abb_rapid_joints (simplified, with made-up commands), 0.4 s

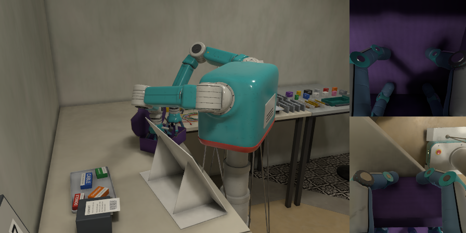R joints 101 34 -127 101 -80 38 122, 418 -159 848, 0 0 -100, -68 73 0, 34, tips 0 -26 121, 25 0 121, 0 21 121, -22 0 121. L joints 85 13 -99 72 91 -63 30, 444 -7 835, 1 -1 -100, -70 72 -1, 65, tips 0 40 123, 39 0 123, 0 -39 123, -41 0 123. Torso joints 488. Base. Camera -364 1275 1538, 45 -83 -34, -88 -47 -1
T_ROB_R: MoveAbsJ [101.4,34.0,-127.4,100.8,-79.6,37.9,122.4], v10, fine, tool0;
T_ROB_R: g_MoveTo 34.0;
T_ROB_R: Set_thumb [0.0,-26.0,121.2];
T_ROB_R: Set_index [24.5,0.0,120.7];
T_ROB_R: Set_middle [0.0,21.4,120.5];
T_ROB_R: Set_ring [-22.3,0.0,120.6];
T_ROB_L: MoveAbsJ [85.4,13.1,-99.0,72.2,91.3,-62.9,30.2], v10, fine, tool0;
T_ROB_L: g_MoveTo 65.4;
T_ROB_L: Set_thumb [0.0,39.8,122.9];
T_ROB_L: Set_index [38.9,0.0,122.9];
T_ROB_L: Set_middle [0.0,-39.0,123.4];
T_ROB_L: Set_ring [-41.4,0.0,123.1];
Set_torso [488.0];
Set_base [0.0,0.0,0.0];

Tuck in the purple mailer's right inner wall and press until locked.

T_ROB_R: MoveAbsJ [101.9,34.7,-127.0,101.3,-79.0,38.5,121.8], v20, fine, tool0;
T_ROB_R: g_MoveTo 6.8;
T_ROB_R: Set_thumb [0.0,-13.7,118.2];
T_ROB_R: Set_index [9.9,0.0,116.3];
T_ROB_R: Set_middle [0.0,4.9,115.2];
T_ROB_R: Set_ring [-6.1,0.0,115.1];
T_ROB_L: MoveAbsJ [84.2,12.4,-99.7,71.1,91.1,-62.3,29.6], v20, fine, tool0;
T_ROB_L: g_MoveTo 65.0;
T_ROB_L: Set_thumb [0.0,39.7,123.0];
T_ROB_L: Set_index [43.9,0.0,124.9];
T_ROB_L: Set_middle [0.0,-39.0,122.8];
T_ROB_L: Set_ring [-36.3,0.0,124.1];
